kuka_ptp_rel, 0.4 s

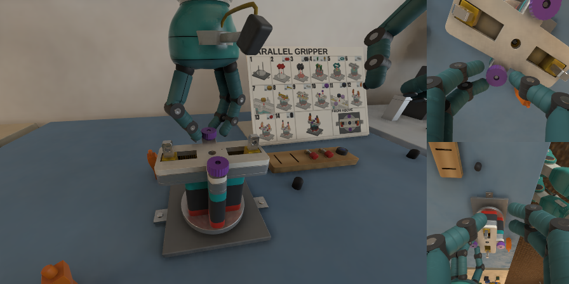R joints 69 95 -48 128 -66 76 46, 344 -250 223, 0 31 -95, -100 -8 -2, 24, tips 0 -21 145, 12 20 147, -12 20 147. L joints 97 28 -73 94 -92 90 -157, 413 -41 146, 1 0 -100, -45 89 -1, 25, tips 0 22 144, 12 -24 147, -12 -18 145. Torso joints 473. Base. Head -9 30. Camera 197 -15 249, 85 -14 -51, -16 -99 0

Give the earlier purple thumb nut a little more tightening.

R: PTP_REL {A1 -0.03, A2 0.06, A3 0.01, A4 0.02, A5 0.03, A6 -0.04, A7 -0.04}
R: GRIP(24.4)
L: PTP_REL {A1 1.04, A2 0.26, A3 0.83, A4 0.14, A5 1.12, A6 0.95, A7 0.19}
L: GRIP(29.8)
L: SET_index({index_x 0.0, index_y 2.2, index_z -0.3})
L: SET_middle({middle_x 0.0, middle_y -0.1, middle_z -0.1})
